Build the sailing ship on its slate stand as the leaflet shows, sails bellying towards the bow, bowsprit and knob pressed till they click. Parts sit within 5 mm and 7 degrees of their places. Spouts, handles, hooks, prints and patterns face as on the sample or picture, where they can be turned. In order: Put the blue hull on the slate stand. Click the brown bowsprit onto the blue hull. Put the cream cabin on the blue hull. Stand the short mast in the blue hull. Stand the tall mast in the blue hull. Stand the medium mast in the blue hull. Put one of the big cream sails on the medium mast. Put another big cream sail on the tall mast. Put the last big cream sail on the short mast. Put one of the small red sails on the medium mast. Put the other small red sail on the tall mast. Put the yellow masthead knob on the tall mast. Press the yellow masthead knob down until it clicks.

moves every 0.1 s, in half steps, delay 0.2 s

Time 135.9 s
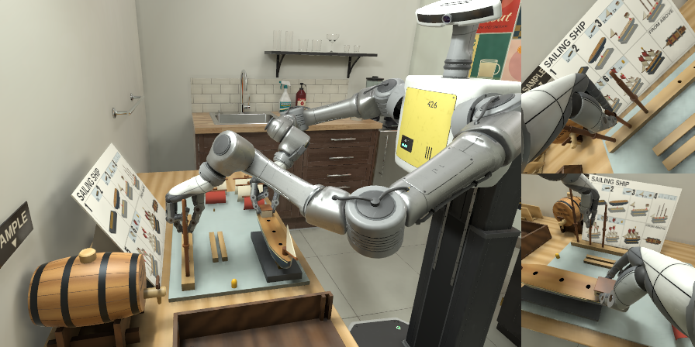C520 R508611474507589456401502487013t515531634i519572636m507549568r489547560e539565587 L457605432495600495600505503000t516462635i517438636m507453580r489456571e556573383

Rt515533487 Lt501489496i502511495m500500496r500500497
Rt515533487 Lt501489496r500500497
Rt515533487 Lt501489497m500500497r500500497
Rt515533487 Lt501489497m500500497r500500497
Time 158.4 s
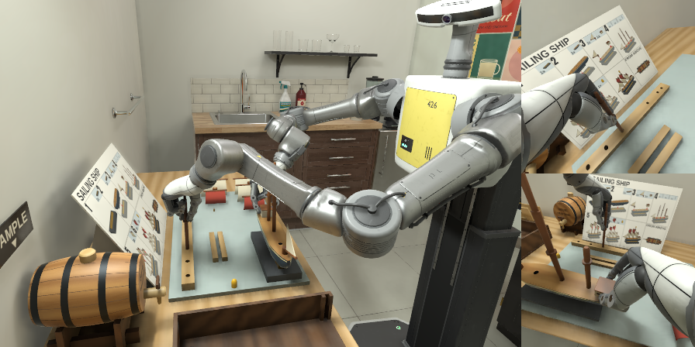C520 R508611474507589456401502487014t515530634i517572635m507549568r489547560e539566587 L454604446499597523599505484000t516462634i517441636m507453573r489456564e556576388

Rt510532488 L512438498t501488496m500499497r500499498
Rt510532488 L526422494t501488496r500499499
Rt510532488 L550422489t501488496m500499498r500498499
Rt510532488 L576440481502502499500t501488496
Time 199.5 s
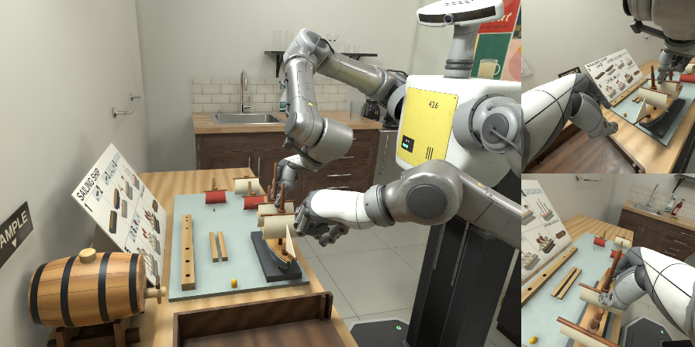C520 R513591449464593493479499598010t515531634i517566636m507549567r489547560e535501498 L528583388479588542592532478018t515473635i517425636m507453580r489457571e641576335

Rt500499500i500499500
R501498504i500501500
R503492503t500499500e505494496
R505484502i500501500
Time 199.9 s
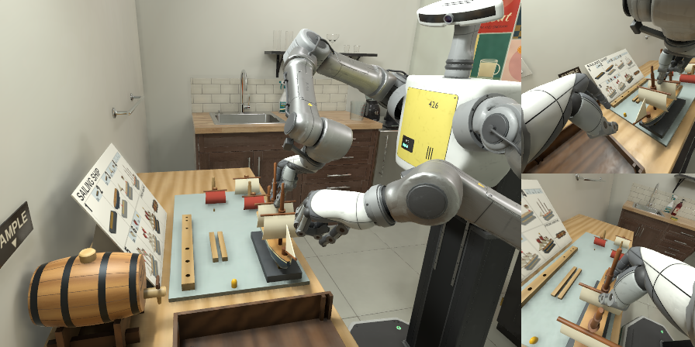C520 R513592448464593493479499598011t515530635i517567636m507549567r489547560e535501497 L528583388479588542592532478018t515473635i517425636m507453580r489457571e641576335

R508476503t500499500i500501500
R508468503t499495500i499505500m500500501r500500501
R508466505t499493500i500509500m500500502r500498505
R506476504t499493500i500510500m500499504
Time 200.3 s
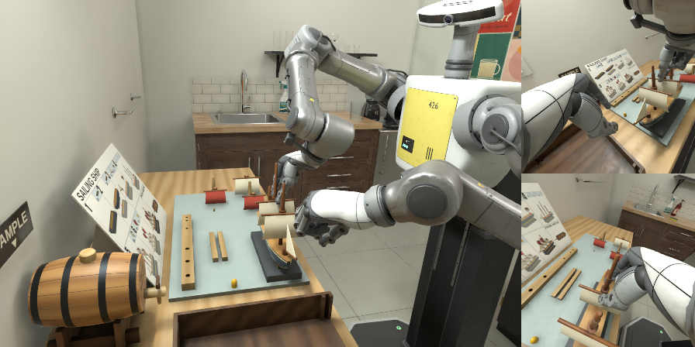C520 R514588449464593493479499598013t515529635i517568636m507549567r489547560e535499498 L528583388479588542592532478018t515473635i517425636m507453580r489457571e641576335

Rt500497499m500499506r500499506
Rm500500506r500499506
Rm499500507r500499505
R505496502m499499506r500499504
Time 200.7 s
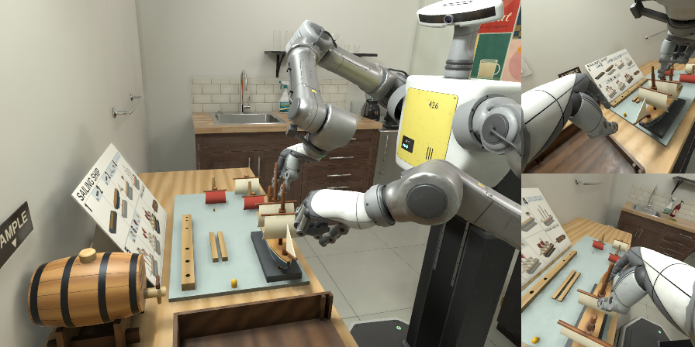C520 R515584449464593493479500598024t514522634i517578636m507548573r489545566e536496499 L528583388479588542592532478018t515473635i517425636m507453580r489457571e641576335

R517488506m500500502
R530480512m500500502
R543472528m500500502
R544470547m500500502
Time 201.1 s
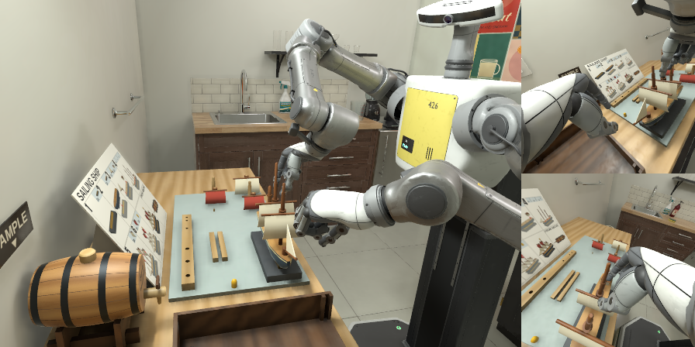C520 R517583449464593493479499598024t514523634i517579636m507548578r489544571e536495499 L528583388479588542592532478018t515473635i517425636m507453580r489457571e641576335

R518486574m500500501
R488508595
R470522606
R468522607
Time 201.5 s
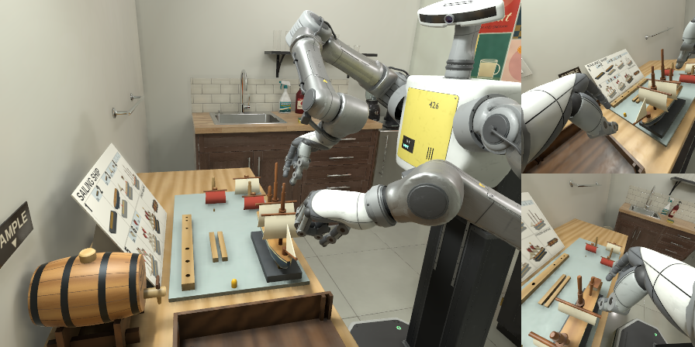C520 R522579460464593492479500598024t514523634i517579636m507547580r489544571e536489506 L528583388479588542592532478018t515473635i517425636m507453580r489457571e641576335

R472520605e484496581
R473518603
R471518603
R470520604
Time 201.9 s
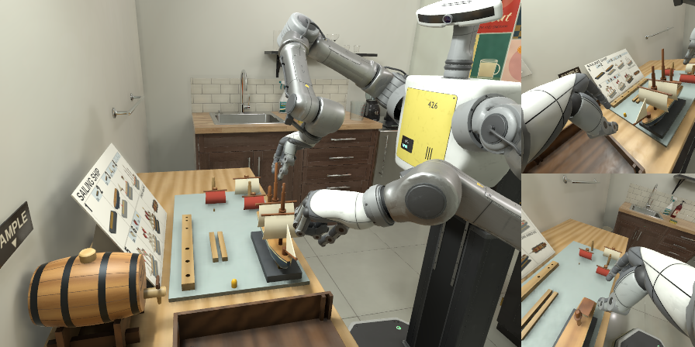C520 R515584482464593492479500598024t514523634i517579636m507547580r489544571e531488524 L528583388479588542592532478018t515473635i517425636m507453580r489457571e641576335

R470520604500500500500
R470520604
R471520603e508504583
R471520603e511504579
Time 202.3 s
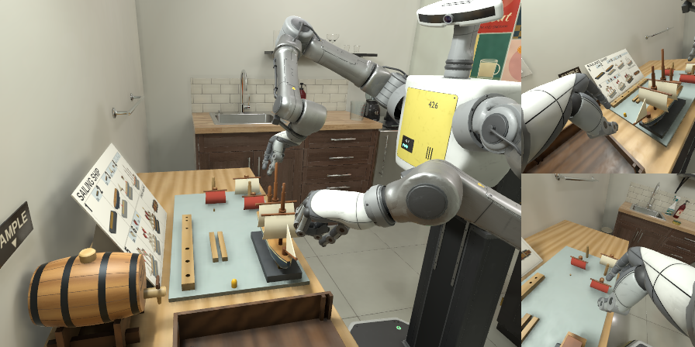C520 R508589503464593492478500598024t514523634i517579636m507547580r489544571e530489543 L528583388479588542592532478018t515473635i517425636m507453580r489457571e641576335

R471518603501500502500e517506582
R472520605e519510583
R472520605e523512581
R470520604e526512578
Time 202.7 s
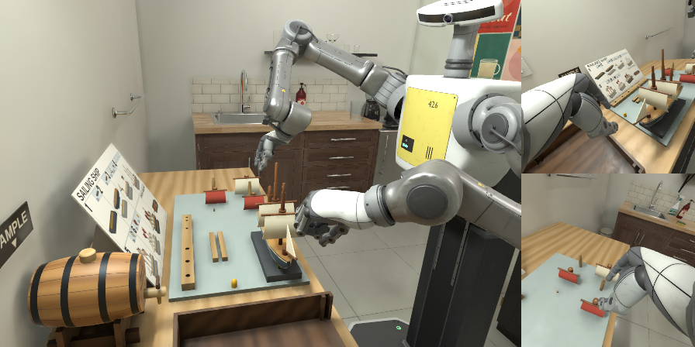C520 R501593524464593492478500598024t514523634i517579636m507547580r489544571e532490561 L528583388479588542592532478018t515473635i517425636m507453580r489457571e641576335

R469522602e528514573
R472524599e528528577
R479538583e518544568
R484552564
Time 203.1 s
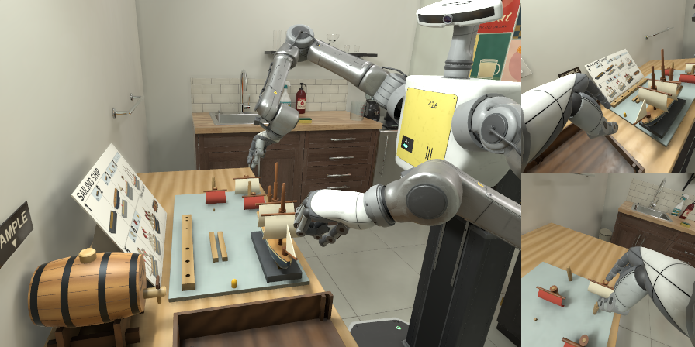C520 R494598545464593492478500598024t514523634i517579636m507547580r489544571e538492578 L528583388479588542592532478018t515473635i517425636m507453580r489457571e641576335

R490552536
R495542515
R501522502
R504508500
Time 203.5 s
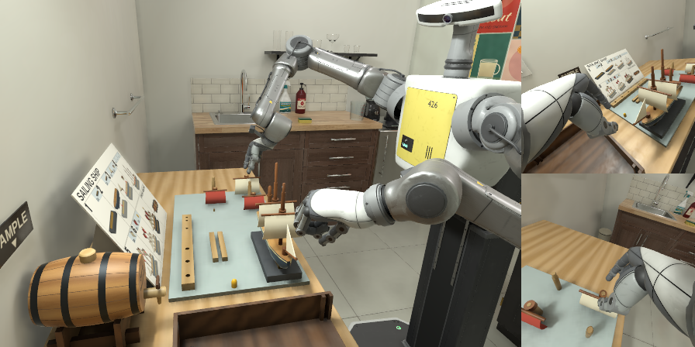C520 R491608557464593492478500598024t514523634i517579636m507547580r489544571e540500588 L528583389479588542592532478018t515473635i517425636m507453580r489457571e641576335

hold
hold
hold
hold
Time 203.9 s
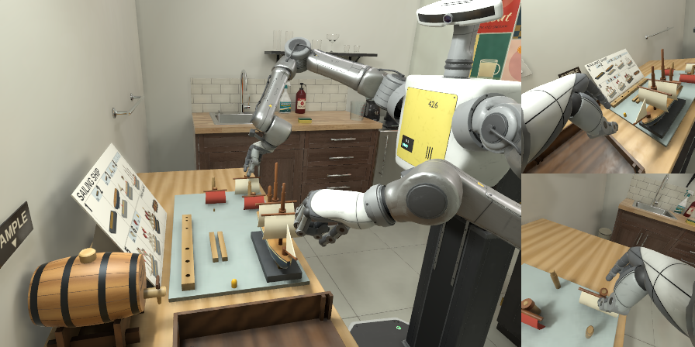C520 R491610557464593492478500598024t514523634i517579636m507547580r489544571e539502588 L528583388479588542592532478018t515473635i517425636m507453580r489457571e641576335

hold
hold
R502498499
hold
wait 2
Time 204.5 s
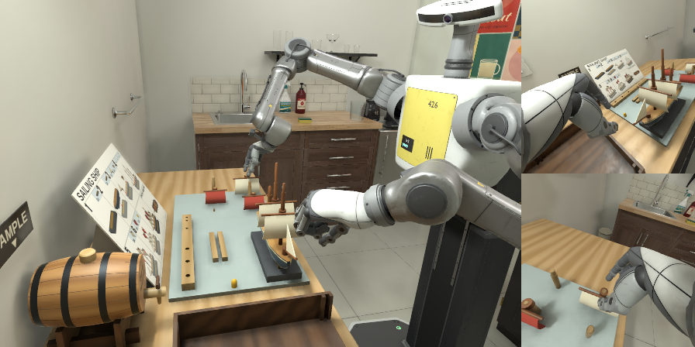C520 R491610557464593492478500598024t514523634i517579636m507547580r489544571e539502588 L528583388479588542592532478018t515473635i517425636m507453580r489457571e641576335

R502508499t500502500i499495499
R502520499t501504500i500493499
R500524500
R501522502t500503500i500496500
Rt501502500i500496500
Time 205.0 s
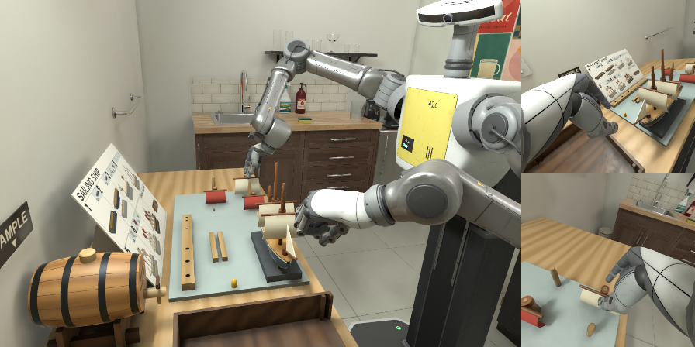C520 R491613556464593492478500598019t514525634i516574635m507547580r489544571e538504587 L528583388479588542592532478018t515473635i517425636m507453580r489457571e641576335

Rt500502500
R503498501t500503500i500496500
Ri500496500
Rt500503500i500496500
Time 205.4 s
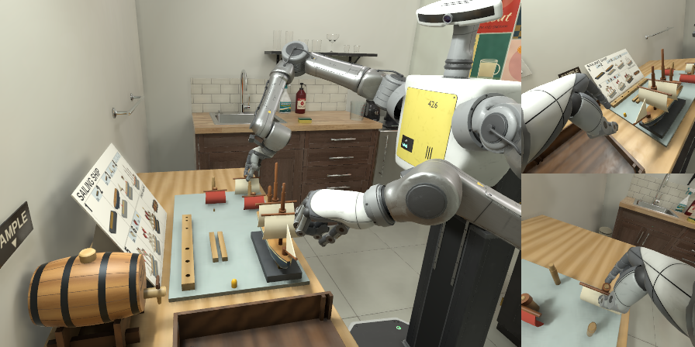C520 R491615556464593492478500598015t515528634i517570635m507547580r489544571e537506586 L528583388479588542592532478018t515473635i517425636m507453580r489457571e641576335

Rt501503501i499500500
Ri500501500
Rt501504501
Rt500503499i501495499
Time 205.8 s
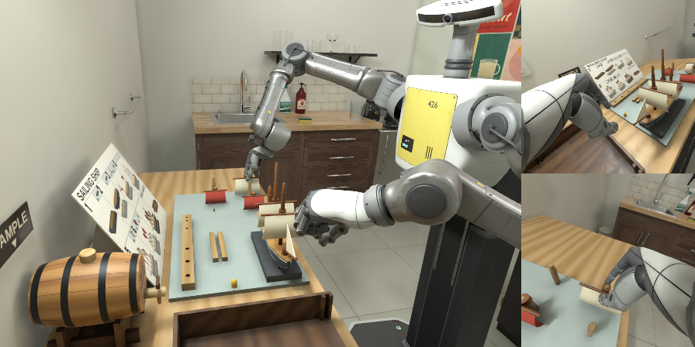C520 R491615556464593492478500598011t515531634i516569636m507547580r489544571e537506586 L528583388479588542592532478018t515473635i517425636m507453580r489457571e641576335

Rt500506498i501490498m500499497r500500498
Rt500507497i501489497r500500497
Rt500508498m500500496r500500497
Rt500509498m500500497r500500497
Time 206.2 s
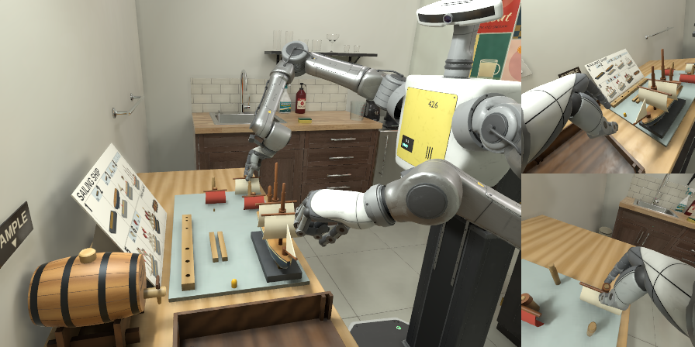C520 R491615556464593492478500598009t516532634i517567636m507547579r489544570e536506586 L528583388479588542592532478018t515473635i517425636m507453580r489457571e641576335

Rt500509498m500500497r500500497
Rt500509498m500500497r500500497
hold
Rt500508498m500500497r500501497
